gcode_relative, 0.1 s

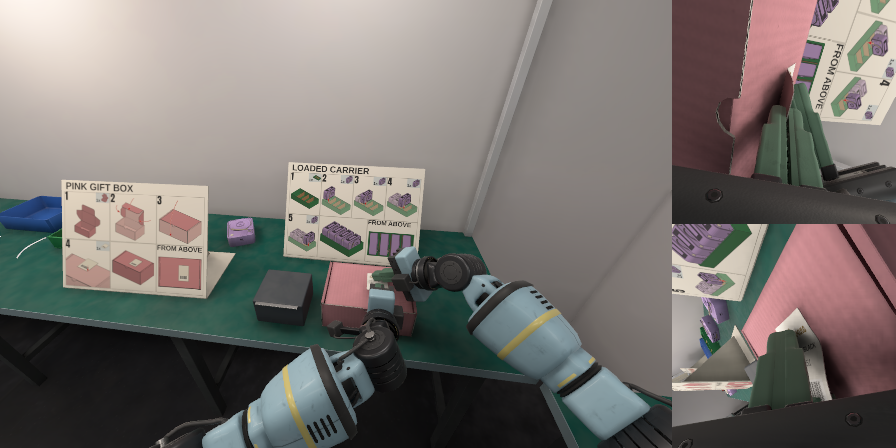R 695 -29 97, 45 69 -57, -32 -47 -82, 0. L 646 -30 99, 96 -2 -29, 29 -1 96, 0. Base. Camera 203 12 568, 83 11 -55, 13 -99 0

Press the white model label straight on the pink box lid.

T2 G91 G1 X0.0 Y0.0 Z0.0 A0.0 B0.0 C0.0 S0.0
